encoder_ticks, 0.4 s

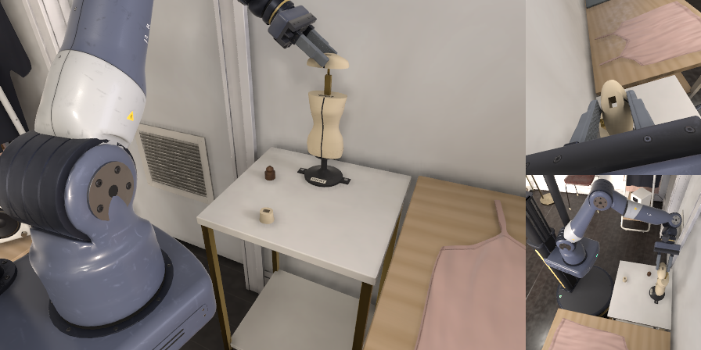R joints -19 43 64 -52 86 -71, 604 1 316, 15 -78 -61, -98 -19 0, 40. Torso joints 482. Base. Camera -46 -388 507, 63 57 -54, 64 -76 -5
1833,2541,2778,1455,3023,1236,40,482,0,0,2048

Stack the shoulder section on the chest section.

1828,2600,2693,1456,3039,1215,38,482,0,0,2048
